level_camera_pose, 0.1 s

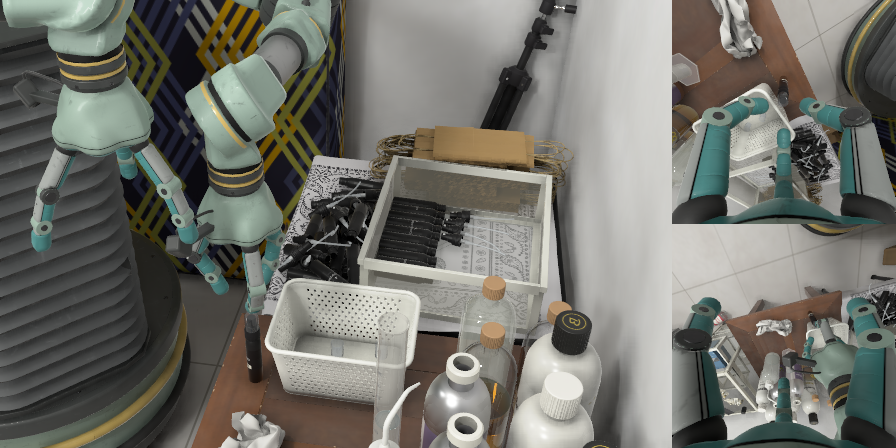R -219 487 679, 0 100 0, 81 0 58, 142, tips 0 -82 147, 71 41 147, -71 41 147. L -105 636 733, 0 100 0, -99 0 16, 41, tips 0 29 146, 25 -14 147, -25 -14 147. Camera 1237, 0 60 80, 100 -1 0
R445622420500600500581500558142t500500500i500500500m500500500 L474659433500600500401500516041t500500500i500500500m500500500

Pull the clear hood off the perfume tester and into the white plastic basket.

L474661433500600500401500516036t500495500i495503500m505503500
